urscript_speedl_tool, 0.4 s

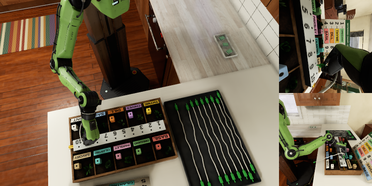R -276 871 160, -57 71 -42, 62 3 -79, 1, tips 15 34 124, 16 57 126, 7 45 63, -10 43 55. Base. Camera 1934, -2 90 43, 100 2 0

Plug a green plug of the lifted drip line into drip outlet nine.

speedl(in_tool([0.003, 0.017, 0.003, 0.00, 0.00, 0.00]), a=5)
rq_move(255)
set_thumb([0.000, 0.000, 0.000])
set_index([0.000, 0.000, 0.000])
set_middle([0.000, 0.000, 0.000])
set_ring([0.000, 0.000, 0.000])
set_base([0.000, 0.000, 0.000])
